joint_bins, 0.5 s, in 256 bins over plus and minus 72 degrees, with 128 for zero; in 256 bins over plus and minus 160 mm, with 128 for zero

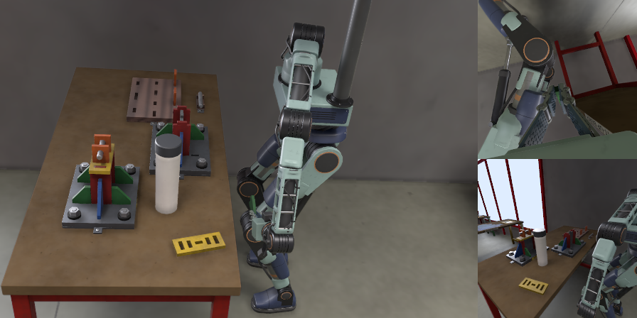R joints -78 106 3 52 -21 88 -4, 159 237 583, 13 -91 -40, 99 14 2, 9. Torso joints 363. Base. Camera 456 1716 1839, -12 -82 -56, -99 8 10

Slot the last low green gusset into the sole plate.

121 124 123 110 135 147 157 0 128 128 128 128
